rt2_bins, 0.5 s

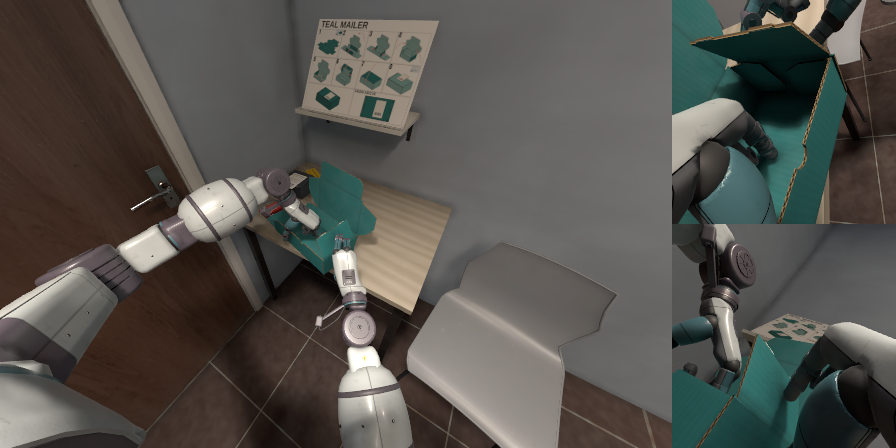R 651 148 868, 86 30 -40, 36 20 91, 37, tips 21 18 153, 21 98 155, 9 54 92. L 695 307 813, -4 20 -98, -27 94 20, 72, tips 22 3 153, 20 -125 153, 9 -54 93. Base. Head 18 44. Camera 199 22 1426, 69 22 -69, 30 -95 0

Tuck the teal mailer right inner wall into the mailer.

0 133 122 125 178 131 109 192 128 129 128 128 127 128 128 128 128 128 128 128 128 128 128 147 128 127 129 129 131 127 128 128 128 128 128 128 128 128
